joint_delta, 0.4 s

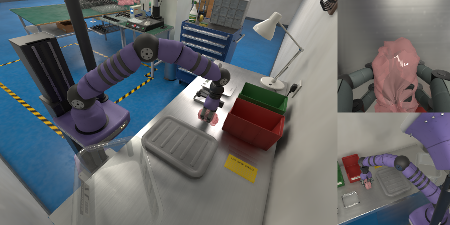R joints -37 46 1 70 -1 64 -52, 542 368 26, 0 0 -100, 0 100 0, 14, tips 18 -15 145, 18 14 144, -18 16 144, -18 -11 145. Torso joints 511. Camera 661 -264 623, -36 63 -69, 83 55 7

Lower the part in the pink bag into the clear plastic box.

R506473503488499540496487t500512495i500482492m500480492r500521490
